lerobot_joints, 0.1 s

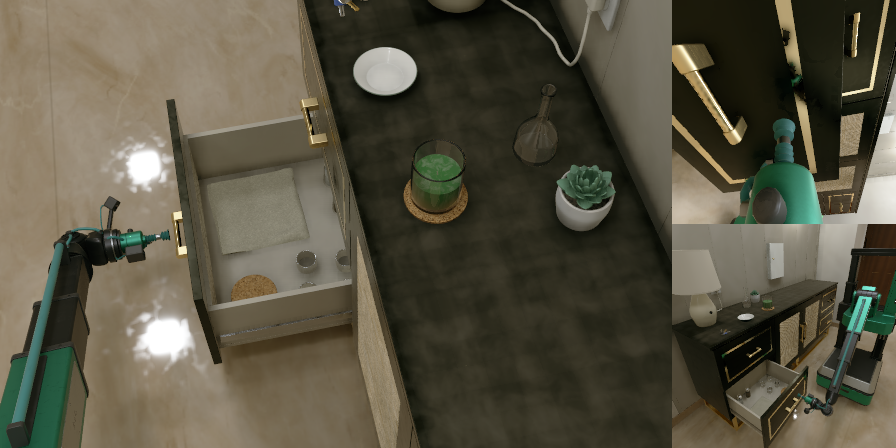R joints -3 54 181 181 -88 -92 36, 734 -163 366, 0 -100 0, 0 0 100, 40. Torso joints 357. Camera -344 -332 1989, 53 -9 -84, -20 -98 -2
{"j1.pos": -2.5, "j2.pos": 54.4, "j3.pos": 181.2, "j4.pos": 181.2, "j5.pos": -88.5, "j6.pos": -92.0, "j7.pos": 35.6, "grip.pos": 100, "t1.pos": 357.1}

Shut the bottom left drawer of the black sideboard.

{"j1.pos": -2.4, "j2.pos": 54.4, "j3.pos": 181.0, "j4.pos": 181.0, "j5.pos": -88.5, "j6.pos": -91.7, "j7.pos": 35.6, "grip.pos": 100, "t1.pos": 357.1}
